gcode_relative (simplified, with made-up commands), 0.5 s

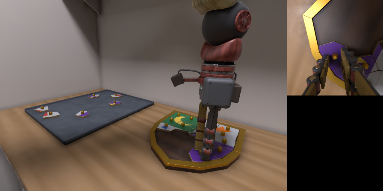R 473 -479 37, 0 0 -100, 99 14 0, 24. Base. Camera 127 -460 265, 88 37 -29, 39 -92 1

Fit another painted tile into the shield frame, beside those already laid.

G91 G1 X1.7 Y41.3 Z35.5 A0.2 B0.1 C0.7 S23.7
